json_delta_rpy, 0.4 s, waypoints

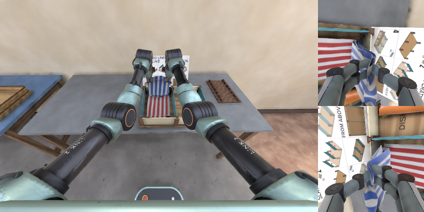R 783 -58 230, 52 6 -85, -86 0 -52, 0, tips 0 -8 143, 12 9 145, -12 8 145. L 783 60 230, 52 -5 -85, 85 2 52, 1, tips 0 9 143, 12 -10 145, -12 -9 145. Base. Head 0 48. Camera 132 0 659, 67 0 -74, 0 -100 0

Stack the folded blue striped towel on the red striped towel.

{"right": {"position": {"x": -93.0, "y": -0.5, "z": -73.4}, "rotation": {"roll": 0.2, "pitch": 23.3, "yaw": 0.2}, "thumb": {"thumb_x": 0.0, "thumb_y": 23.0, "thumb_z": -13.6}, "index": {"index_x": 0.0, "index_y": -18.6, "index_z": -9.6}, "middle": {"middle_x": 0.0, "middle_y": -19.7, "middle_z": -10.1}}, "left": {"position": {"x": -93.8, "y": -0.3, "z": -72.5}, "rotation": {"roll": -0.1, "pitch": 23.9, "yaw": 0.0}, "grip": 0.00, "thumb": {"thumb_x": 0.0, "thumb_y": -23.4, "thumb_z": -14.3}, "index": {"index_x": 0.0, "index_y": 17.9, "index_z": -9.0}, "middle": {"middle_x": 0.0, "middle_y": 18.9, "middle_z": -9.4}}, "base": {"forward": 0.1, "left": -0.1, "turn_left": 0.0}}
